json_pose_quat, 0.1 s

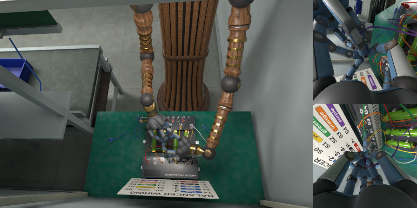R 667 -151 272, 64 31 -70, -49 87 -7, 5, tips 0 -11 180, 12 -2 179, -3 13 181, -13 1 180. L 680 -152 255, -26 -94 -21, -78 33 -53, 18, tips 0 19 161, 126 0 172, 0 -18 161, -132 0 169. Base. Camera 934 -63 1466, -39 -11 -92, -4 99 -10
{"right": {"position": [0.667, -0.151, 0.272], "rotation": [0.381, -0.249, 0.888, 0.066], "gripper": 0.005, "thumb": [0.000, -0.011, 0.180], "index": [0.012, -0.002, 0.179], "middle": [-0.003, 0.013, 0.181], "ring": [-0.013, 0.001, 0.180]}, "left": {"position": [0.680, -0.152, 0.255], "rotation": [0.369, 0.277, -0.728, 0.507], "gripper": 0.018, "thumb": [0.000, 0.019, 0.161], "index": [0.126, 0.000, 0.172], "middle": [0.000, -0.018, 0.161], "ring": [-0.132, 0.000, 0.169]}, "base": [0.000, 0.000, 0.000]}

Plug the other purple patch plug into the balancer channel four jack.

{"right": {"position": [0.668, -0.150, 0.271], "rotation": [0.382, -0.250, 0.887, 0.067], "gripper": 0.000, "thumb": [0.000, 0.008, 0.168], "index": [-0.012, 0.005, 0.163], "middle": [0.001, -0.016, 0.161], "ring": [0.016, -0.004, 0.160]}, "left": {"position": [0.680, -0.151, 0.255], "rotation": [0.369, 0.277, -0.728, 0.506], "gripper": 0.029, "thumb": [0.000, 0.023, 0.163], "index": [0.140, 0.000, 0.163], "middle": [0.001, -0.025, 0.164], "ring": [-0.144, 0.000, 0.159]}}
